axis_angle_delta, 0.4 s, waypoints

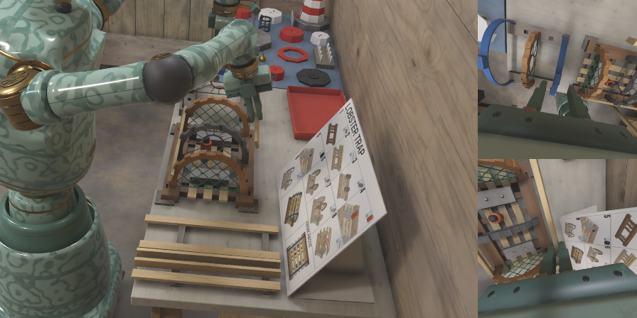R 582 -29 208, 32 0 -95, 95 0 32, 7. L 478 271 220, 0 0 -100, 0 -100 0, 40. Base. Camera 506 -1212 956, 3 80 -60, 100 3 9

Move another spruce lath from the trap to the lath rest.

right position: -3.9 -8.5 -0.6; rotation: 0.03 0.19 -0.98 24.6; gripper: 0.0
left position: 0.0 0.0 0.0; rotation: -0.27 -0.93 -0.24 0.1
